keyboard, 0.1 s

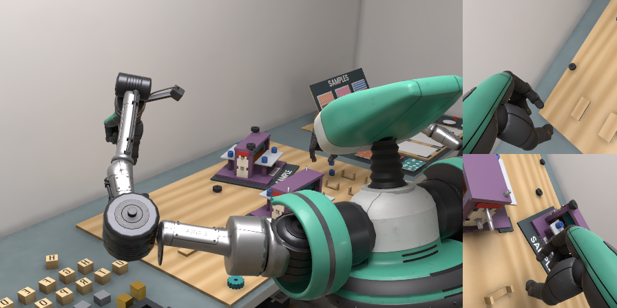R 284 640 1611, -5 98 17, -100 -4 -3, 19, tips 15 23 125, 15 70 126, 6 44 74, -10 40 66, -21 39 59. L -222 514 1281, 0 100 0, 39 0 -92, 15, tips 15 -26 124, 15 -68 126, 7 -44 74, -10 -40 66, -22 -39 60. Base. Camera 1566, 1 37 93, 100 -2 0

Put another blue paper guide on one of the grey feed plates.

R> d7 f5 w12 i1 q3 x1
